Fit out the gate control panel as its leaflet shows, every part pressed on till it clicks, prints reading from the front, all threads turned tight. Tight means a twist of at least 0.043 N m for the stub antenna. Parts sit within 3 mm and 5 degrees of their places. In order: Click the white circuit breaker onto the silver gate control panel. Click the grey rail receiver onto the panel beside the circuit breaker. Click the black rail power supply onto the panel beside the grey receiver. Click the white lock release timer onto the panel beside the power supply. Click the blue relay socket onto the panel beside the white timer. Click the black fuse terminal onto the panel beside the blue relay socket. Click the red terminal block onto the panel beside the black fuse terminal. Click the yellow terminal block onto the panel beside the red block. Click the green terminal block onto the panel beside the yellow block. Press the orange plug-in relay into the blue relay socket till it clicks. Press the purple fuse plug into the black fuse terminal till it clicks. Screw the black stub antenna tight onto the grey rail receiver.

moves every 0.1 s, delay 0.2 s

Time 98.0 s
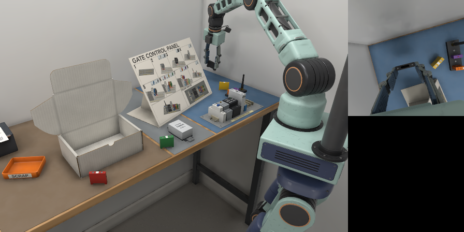C530 R553626613499598520555517418057e578529518

R514500467493540509500
R514499468492540508500
R513500468491541507500
R513500467491541506500e498486486
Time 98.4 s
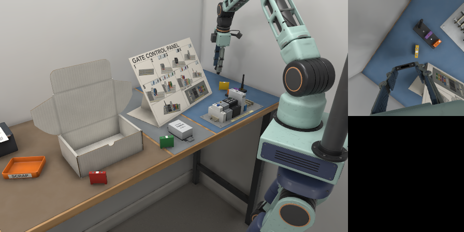C530 R559625599494599512496512401057e580520511

R513500467491540505500e497487485
R513500467490541505500
R514501467489541504500
R514500468489540503500
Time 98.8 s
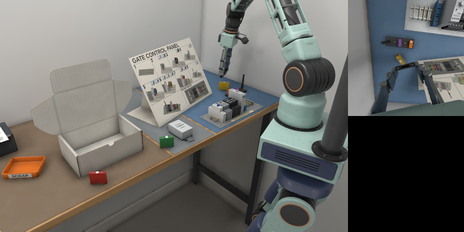C530 R565625585490599504439497421057e580513505

R514500468489541502500
R513500468489540501500
R514501468488540500500
R513503468488540500500
